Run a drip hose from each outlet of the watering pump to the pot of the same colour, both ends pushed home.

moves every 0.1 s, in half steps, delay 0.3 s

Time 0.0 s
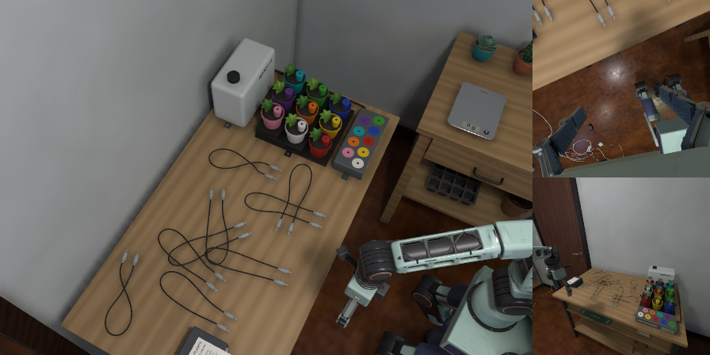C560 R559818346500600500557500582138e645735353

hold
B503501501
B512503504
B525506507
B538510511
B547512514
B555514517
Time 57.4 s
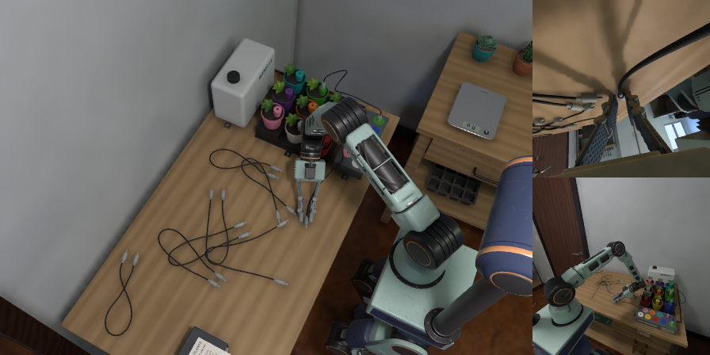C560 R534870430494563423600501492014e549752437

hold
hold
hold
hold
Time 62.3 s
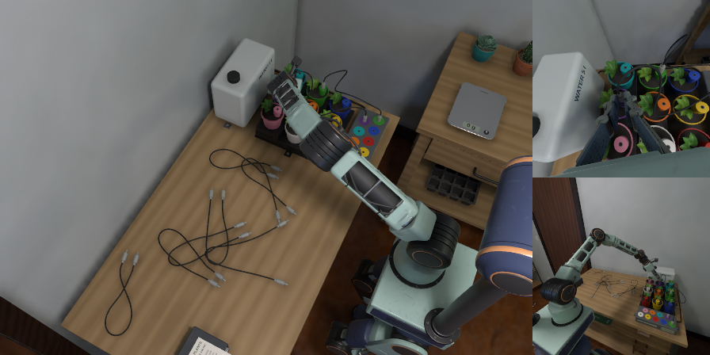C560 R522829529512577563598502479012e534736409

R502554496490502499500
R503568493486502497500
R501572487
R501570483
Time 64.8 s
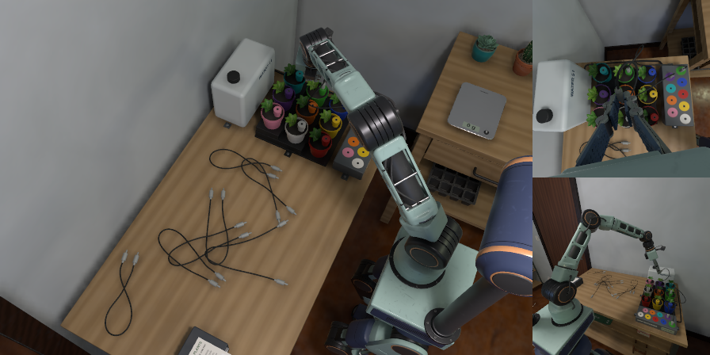C560 R541799514507592538597502475012e559711406

R525534380466508503500
R511566387469508504500
R499590397470508506500
R489604411476508507500
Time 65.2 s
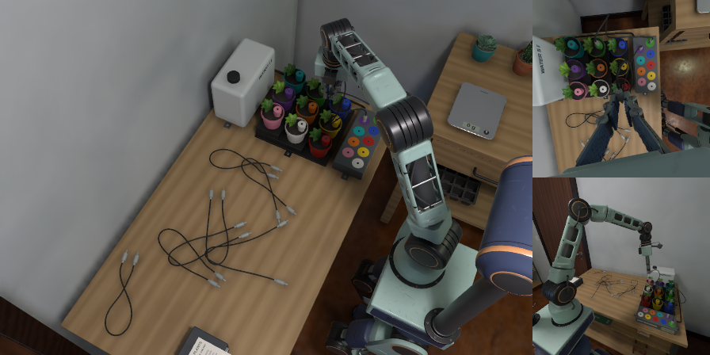C560 R551793489507599512595497470012e570703399

R483610417481508511500
R480612420485508513500
R479610422485506513500
R478612424485506513500
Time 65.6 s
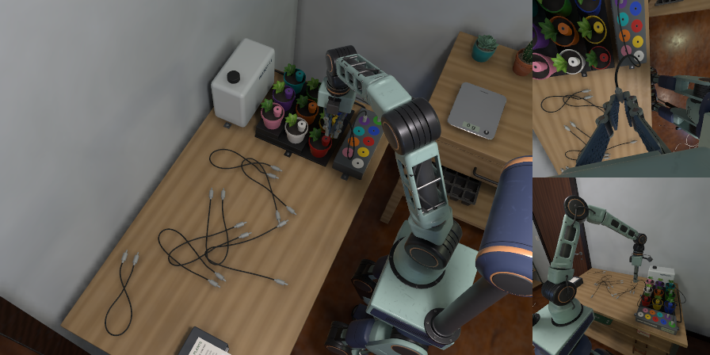C560 R551811467502600491594495466012e571702398

R476610425487506513500
R473610424486504512500
R472608430483504511500
R475602442481504508500e462560562
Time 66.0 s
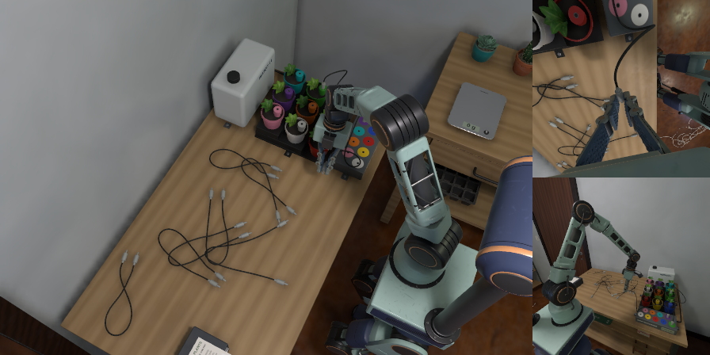C560 R547832452494598481592498462012e566706403

R481586457484504506500e467560556
R489564476489502505500e478550546
R496546491492502503500e488538537
R501526497
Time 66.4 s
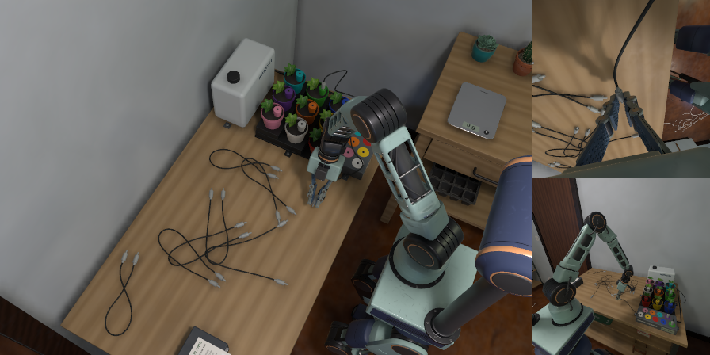C560 R540858435485594468591501458012e559716415

R500510500
hold
hold
R500498500500500500540
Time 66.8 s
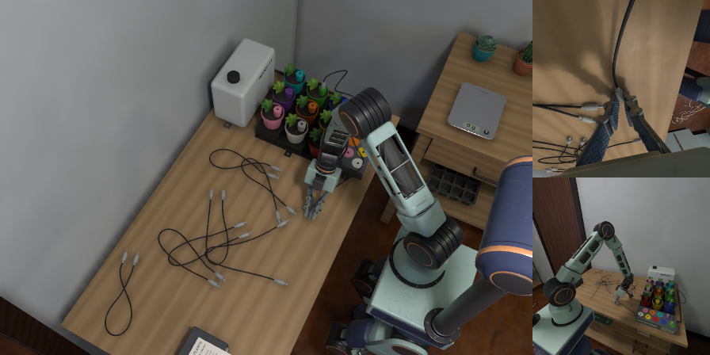C560 R539869432482591462590500457012e555725423

hold
hold
hold
hold
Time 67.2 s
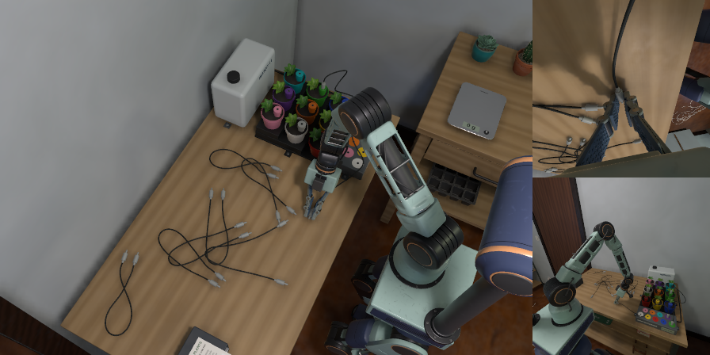C560 R539869432482591463590500457012e556725423

hold
hold
hold
hold
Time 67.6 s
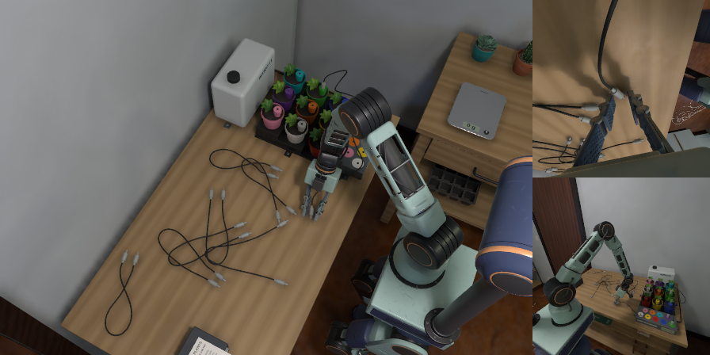C560 R539869432482591463590500457035e556725423

hold
hold
hold
R501490504
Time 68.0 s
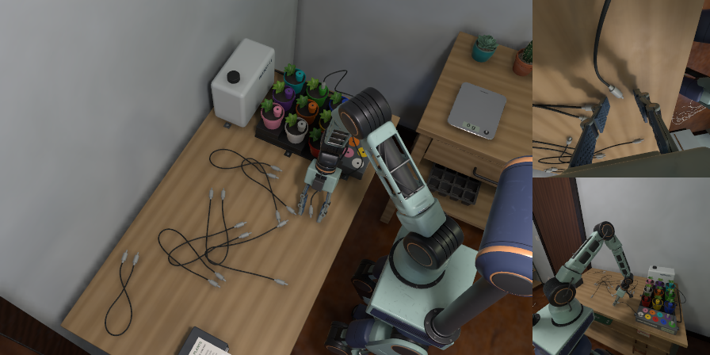C560 R539869432482591463590500457052e556725423

R505470511
R514448524493504504500
R524436539482510512500
R529446550471514517472
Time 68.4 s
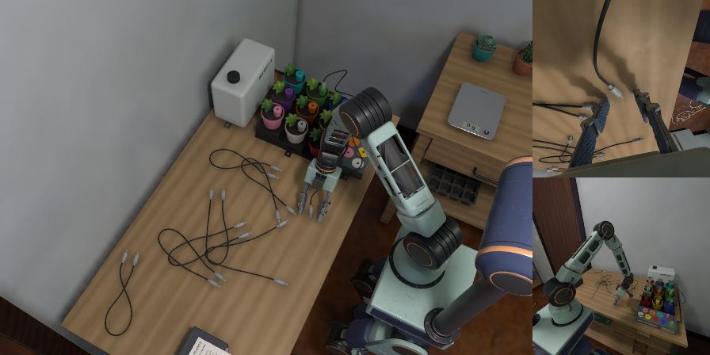C560 R539868432482591463590500457052e556724422

R530474548461516521500
R523500535460516522500
R516518523466512521500
R508526509476510514500
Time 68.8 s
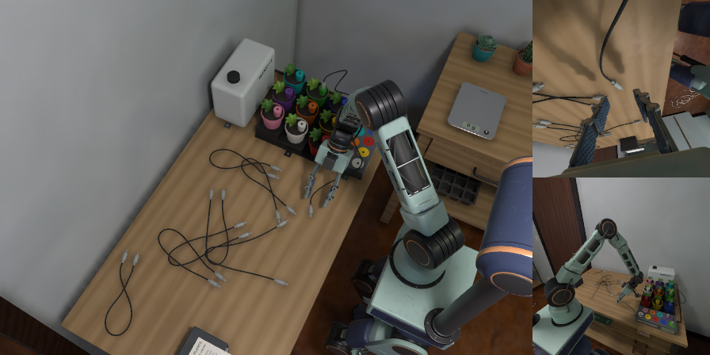C560 R544856441471582452587501450051e564722426

R497532495486506507500
R493526490
hold
hold
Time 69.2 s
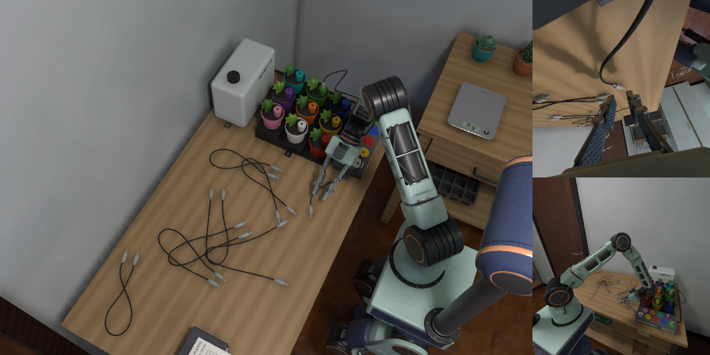C560 R547859445456565438582500442024e572737443

hold
hold
R496498501506492498500
R491494501511484498500
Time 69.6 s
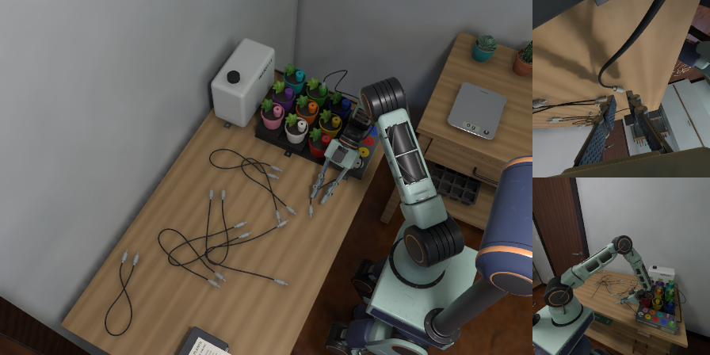C560 R546862444456564437582500442024e572740445

R487490502516476494500
R483488504520468494500
R481490503520462494500
R481496503517462493500
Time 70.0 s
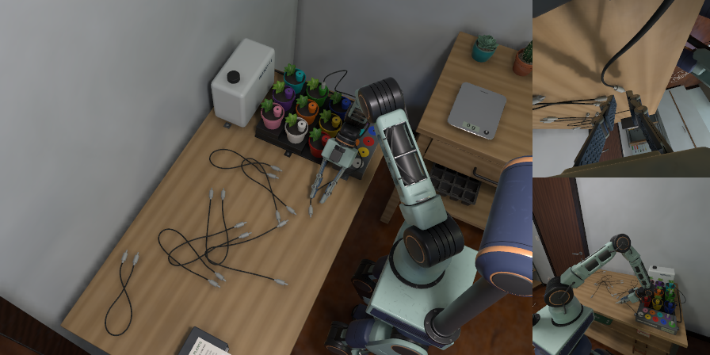C560 R545861444462568438586502449024e570739443

R483500504514466493500
R487500502510472493500
R490500499507478496500
R493502500505484497500
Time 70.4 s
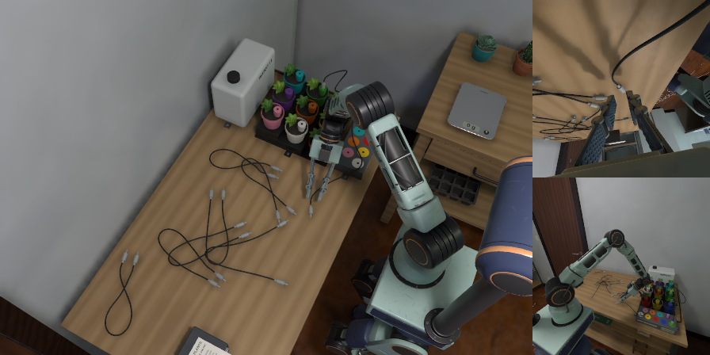C560 R541860445482578440597502474024e561734436

hold
R498500501
hold
hold
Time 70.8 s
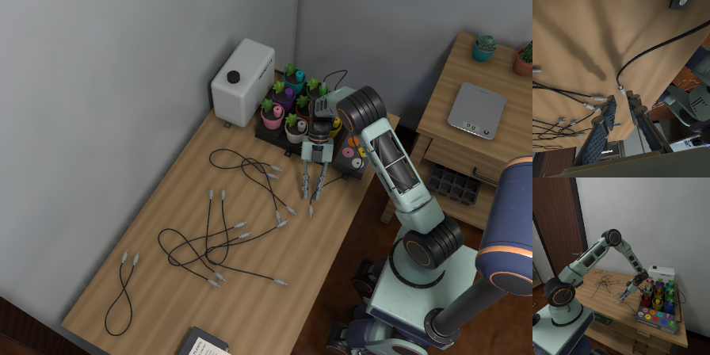C560 R539860445494581442599500489024e556734432

R500508500490498499500
R500514500479496502500
R500522500475494502500
R501522494477494501500
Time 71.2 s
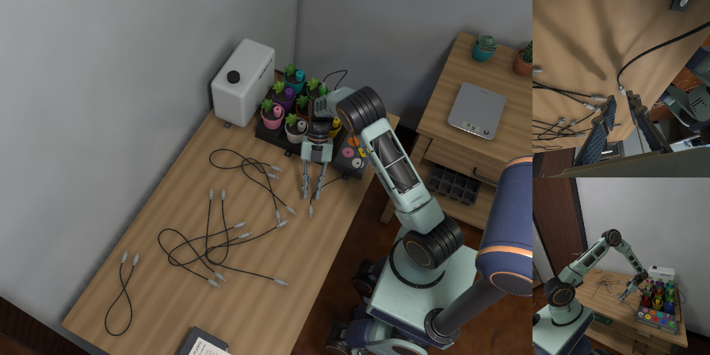C560 R539860445494581442599500489024e556734432

R499526488477496501500
R499530484478496503500
R499528481487498502500
R498520479
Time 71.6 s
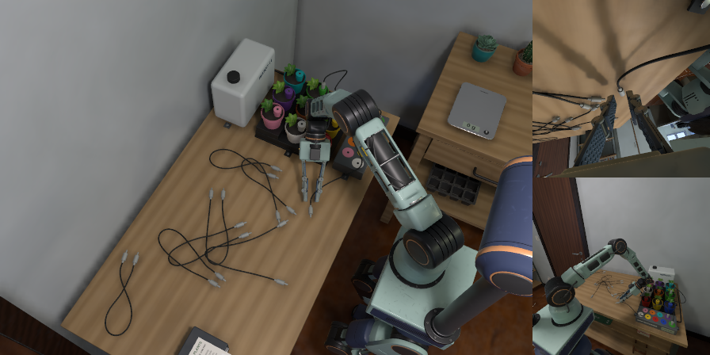C560 R539864445495571430600499493024e555746439

R499514481
R500510486
R500506493
hold
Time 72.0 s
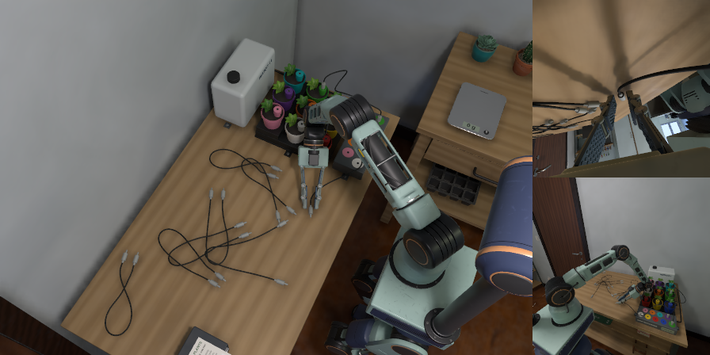C560 R539869441496563422600500495024e555756443

hold
R499504496499498498490
R499504496499498498490
R501506497500500500476
R503504498
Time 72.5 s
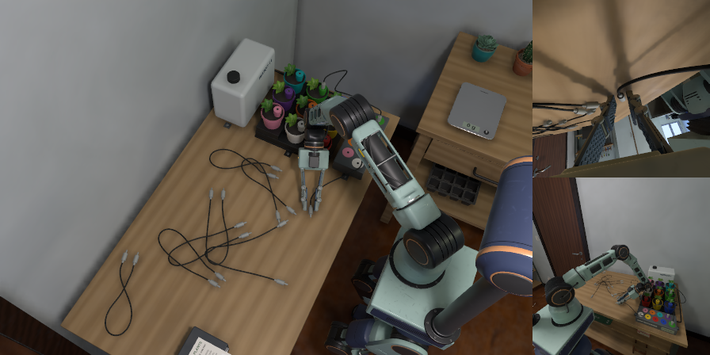C560 R539870440495563423600500494024e555755443

hold
hold
hold
hold
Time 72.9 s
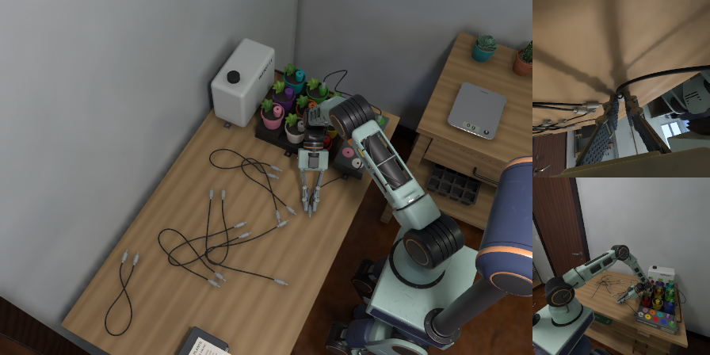C560 R538870439495563422600501495013e555756443

hold
hold
R502474503506500498500
R507440510512500497500
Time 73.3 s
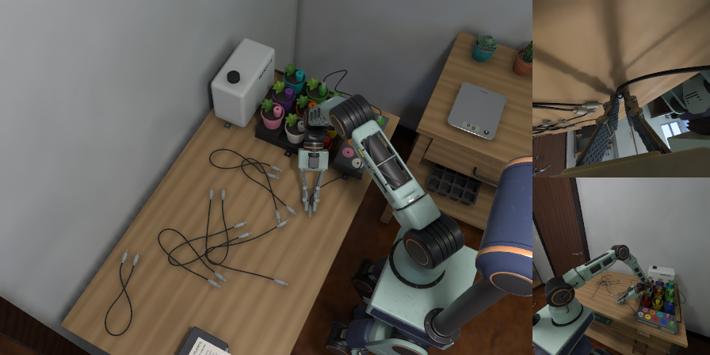C560 R538870439495563422600501495012e555755443

R514402524519502497500
R524382539526502495500
R531374549529500493500e523386429
R533376550528500491500e523402429
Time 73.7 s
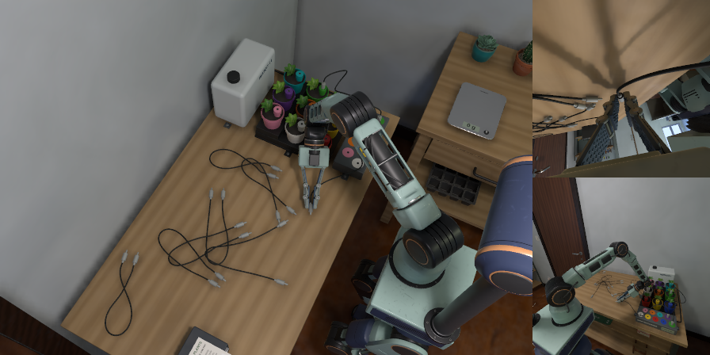C560 R539864440496566425600500494012e555748440

R533378553528500491500
R534382554528502491500
R536380553530502492500
R535382551530500492500
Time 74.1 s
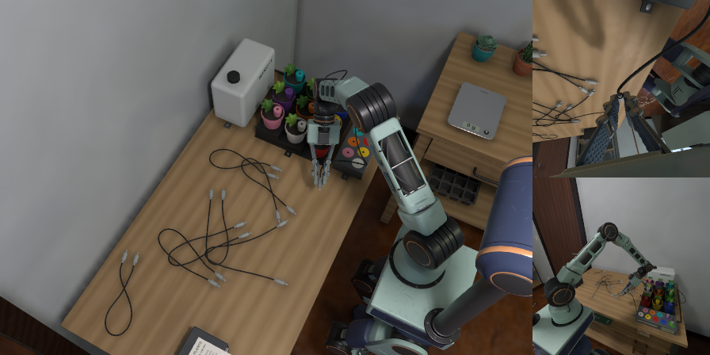C560 R545838450498581441600497493012e561724426

R534380554530500492500
R533380557529502493500
R531388561528502495500
R528396570530502494500
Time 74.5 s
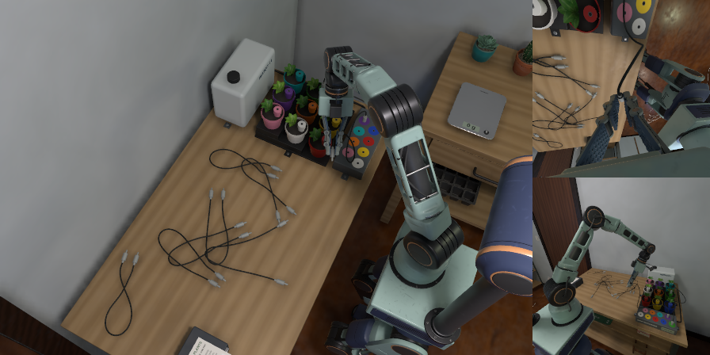C560 R553812461503592461599493490012e569709412

R517412587533502495500
R506440599534502494500
R489480613535502495500
R473516617534502497500
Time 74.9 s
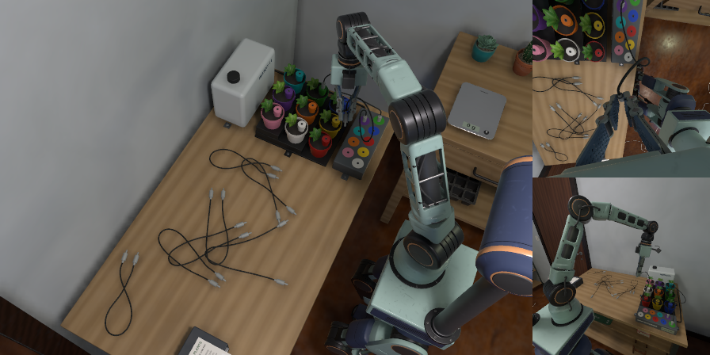C560 R560787474506598483599491487012e576702403

R459544614534502497500
R447564603535500498500
R432580582538500499500
R420592561539500500500
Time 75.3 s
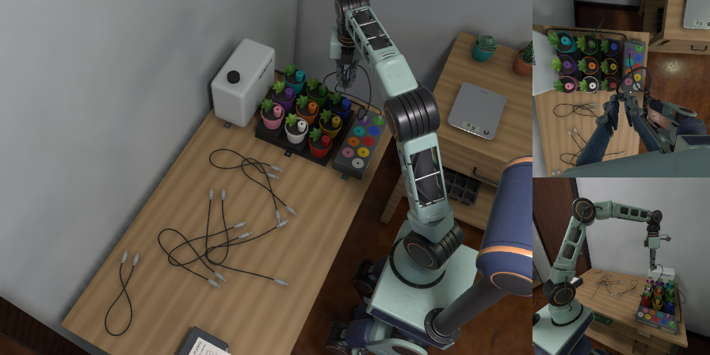C560 R559781497510599507598491483012e573705407

R410602531539500500500
R405606509539500500500
R404604497536500500500
R409604501532500500500
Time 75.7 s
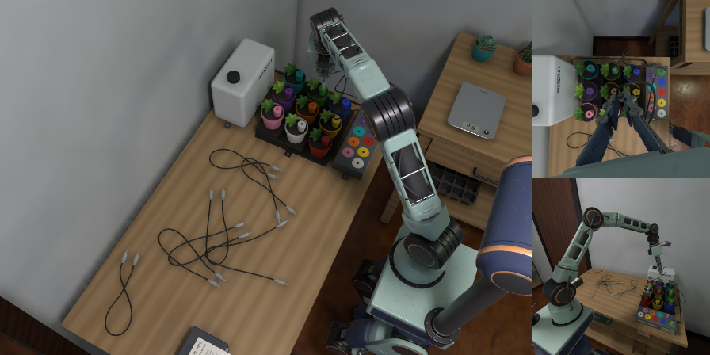C560 R546796516512594531598494480012e562712411

R430590525524500500500
R459566547519500499500
R487536552510500501500
R503516544506500501500
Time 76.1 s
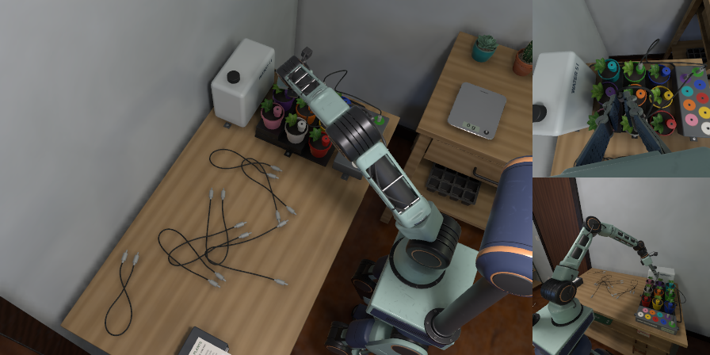C560 R526818518513583554598499478012e544722405

R507506524
R503504508503500501500
hold
hold
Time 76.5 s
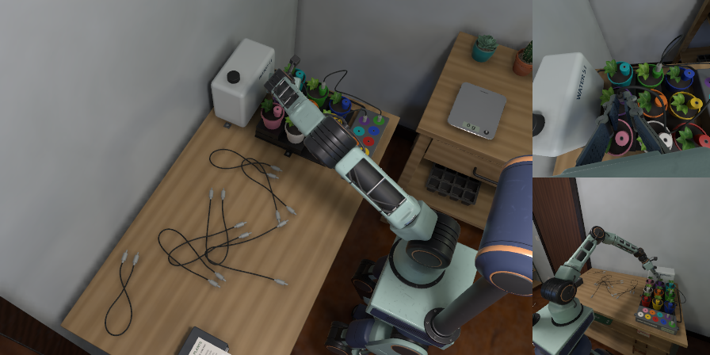C560 R522826528514577562597501477012e536733409

hold
hold
hold
hold
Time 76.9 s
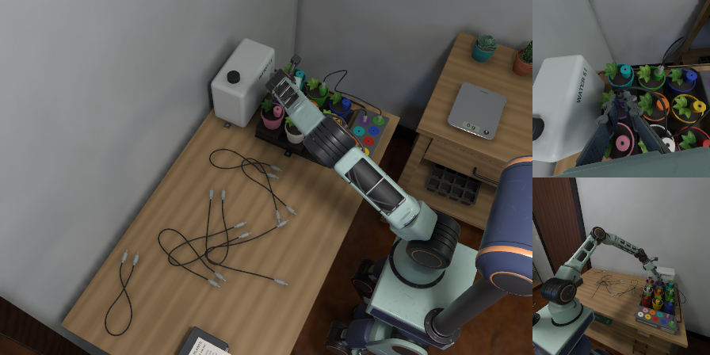C560 R522827529514577563597501477012e536734410

R503500501
hold
R500500500
hold
R498504501
R499508503
R501510502
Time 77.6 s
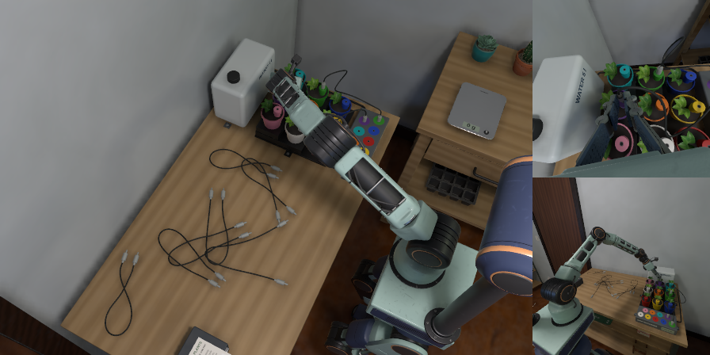C560 R522827529514577563597501477012e536734410

R500510500
R500510500
R500514500
R502518499499500498500
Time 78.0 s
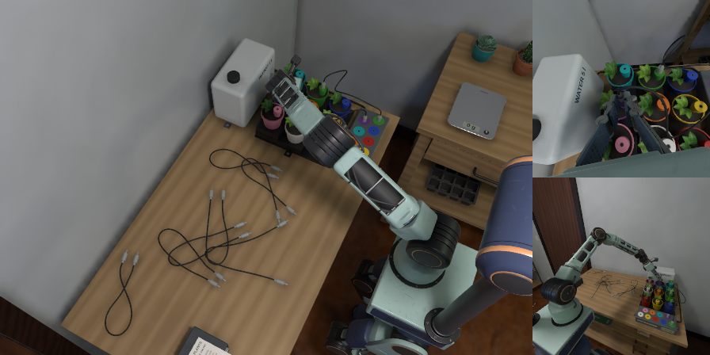C560 R522828529514577563597501477012e536735410

R501528497496500498500
R502542496492500498500
R504552495490502499500
R504560495489502498500
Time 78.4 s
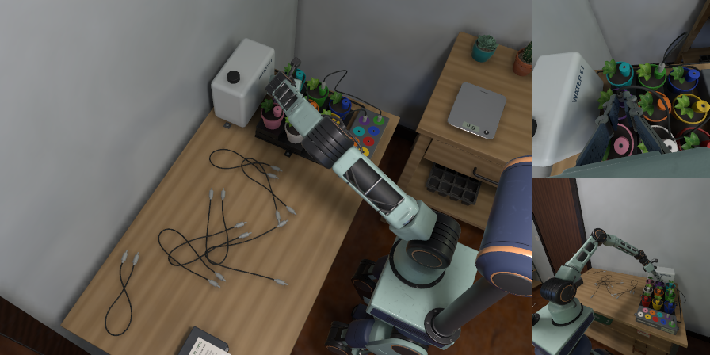C560 R522830529514577563597501477012e535736410

R503560493
R503558493
R503556493487500499500
R502536496491500501500
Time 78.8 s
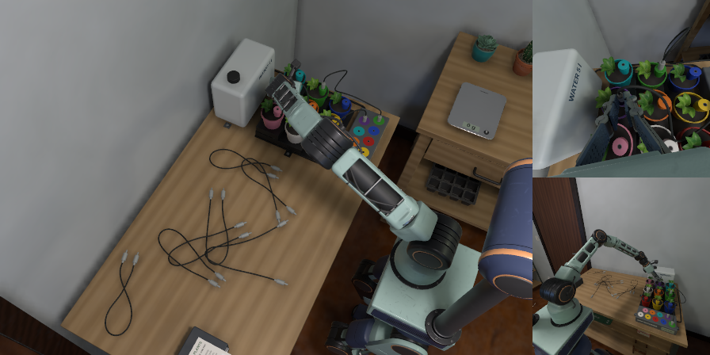C560 R522833529514577562597501477012e534738412

R501506497498500501500
R500490500501500502500
R500488500
hold
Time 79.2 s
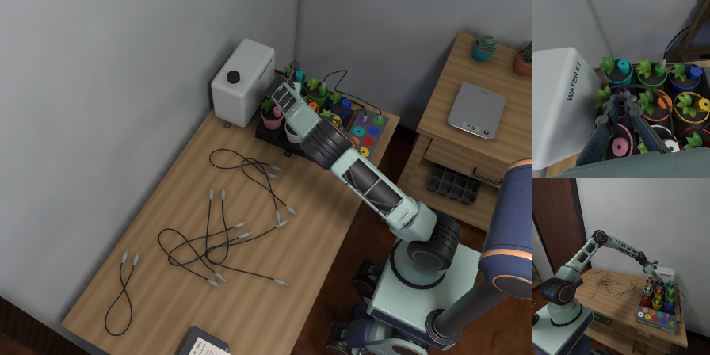C560 R522833529514577562597500477012e534738412

R498488501503500501500
hold
hold
R500494500503500501512
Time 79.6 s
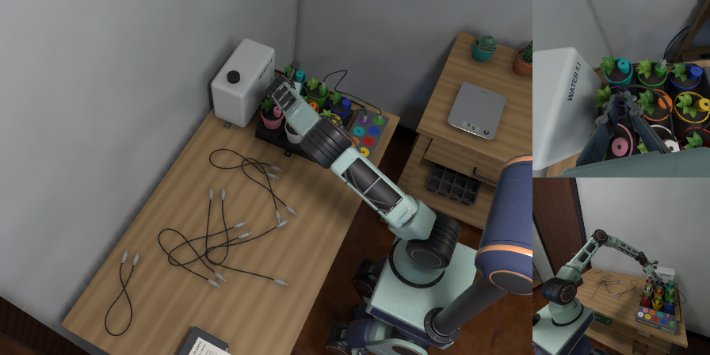C560 R522833529514577562597501477012e535737411

R500500500
hold
R500506493
R499486481496500498500
R495464465489498498500
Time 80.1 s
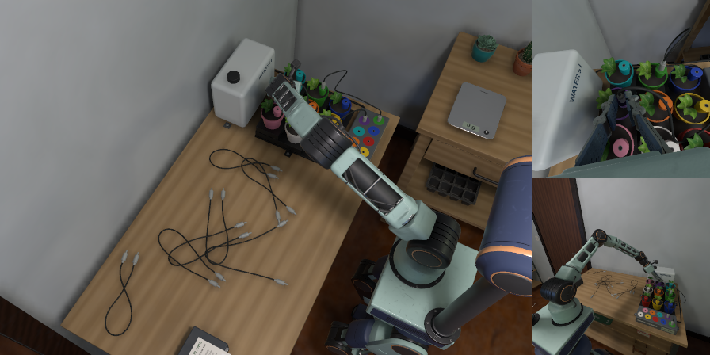C560 R522833529514577563597501477024e535737411

R490466435473496496500
R486482411458496495500
R485504402451494495500
R484520400446492495500
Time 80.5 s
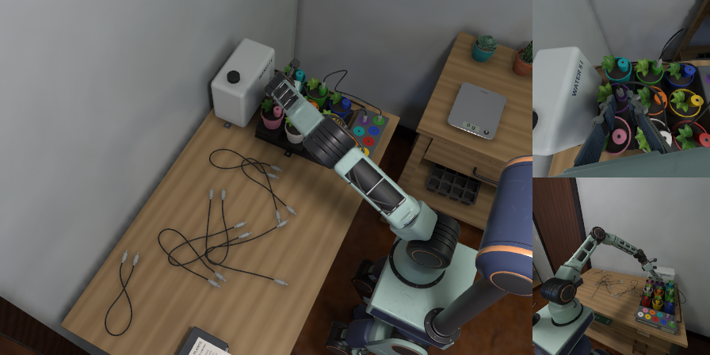C560 R521828524514580558598499478024e536734409

R486532404445492496500
R486540404443490497500
R487546405444490499500
R487546405444490499500
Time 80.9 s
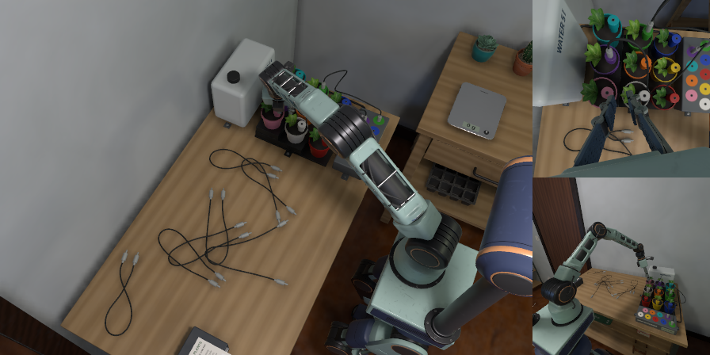C560 R517829503514595528598489486024e544726412

R487546405442492500500
R488548407443492502500
R488550407445492504500
R488550407446492505500
